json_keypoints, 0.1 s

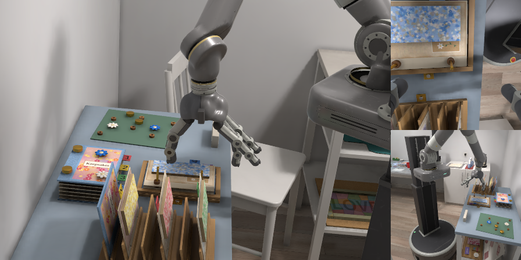R 322 330 123, -7 -5 -100, -86 -51 9, 134, tips 0 -81 176, 30 125 157, 0 77 178, -30 124 157. Base. Camera -428 1441 866, 51 -73 -45, -79 -60 7
{"arm": {"points": [330.4, 335.7, 242.4, 388.1, 368.6, 116.2, 256.0, 290.5, 129.4], "thumb": [0.0, -80.9, 176.0], "index": [30.3, 124.7, 157.0], "middle": [0.0, 76.5, 178.4], "ring": [-30.3, 124.4, 156.9]}, "base": [0.0, 0.0, 0.000]}

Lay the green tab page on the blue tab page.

{"arm": {"points": [327.8, 343.5, 264.1, 376.7, 372.0, 138.0, 259.2, 302.5, 151.3], "thumb": [0.0, -72.9, 176.0], "index": [30.3, 124.4, 157.5], "middle": [0.0, 65.5, 178.4], "ring": [-30.3, 124.6, 156.7]}, "base": [0.2, 0.0, 0.000]}
